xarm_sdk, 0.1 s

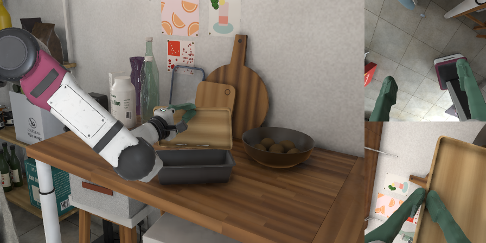R 339 -602 1083, 56 -80 19, 12 -15 -98, 4. L 562 211 1009, 0 0 -100, 0 -100 0, 100. Camera -674 -389 1408, 93 -17 -33, -18 -98 0
right.set_servo_cartesian([338.9, -601.7, 1082.7, -79.0, 1.0, -144.9])
right.set_gripper_position(31)
left.set_servo_cartesian([562.0, 211.4, 1009.3, -180.0, 0.0, 0.0])
left.set_gripper_position(850)

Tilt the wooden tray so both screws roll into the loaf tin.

right.set_servo_cartesian([319.3, -592.6, 1078.0, -70.0, 6.2, -145.4])
right.set_gripper_position(0)
left.set_servo_cartesian([562.0, 211.8, 1009.1, -180.0, 0.0, 0.0])
